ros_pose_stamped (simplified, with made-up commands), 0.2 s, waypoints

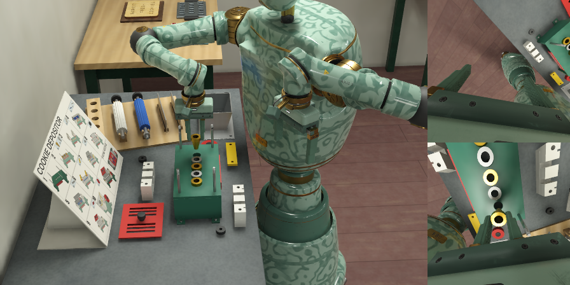R 349 -70 155, -1 0 -100, 85 -53 0, 29. L 312 340 331, -1 0 -100, 0 -100 0, 110. Base. Camera 1082 1223 1125, -44 -71 -56, -84 54 -2
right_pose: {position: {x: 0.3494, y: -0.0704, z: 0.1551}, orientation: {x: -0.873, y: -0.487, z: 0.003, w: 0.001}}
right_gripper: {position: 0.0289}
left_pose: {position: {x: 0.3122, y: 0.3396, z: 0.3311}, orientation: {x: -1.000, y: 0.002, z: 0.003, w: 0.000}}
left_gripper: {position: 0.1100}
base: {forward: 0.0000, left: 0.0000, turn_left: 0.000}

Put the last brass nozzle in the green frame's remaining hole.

right_pose: {position: {x: 0.3493, y: -0.0677, z: 0.1371}, orientation: {x: -0.870, y: -0.493, z: 0.001, w: 0.004}}
right_gripper: {position: 0.0199}
left_pose: {position: {x: 0.3120, y: 0.3388, z: 0.3313}, orientation: {x: -1.000, y: 0.000, z: -0.001, w: 0.000}}
base: {forward: -0.0004, left: -0.0004, turn_left: 0.000}
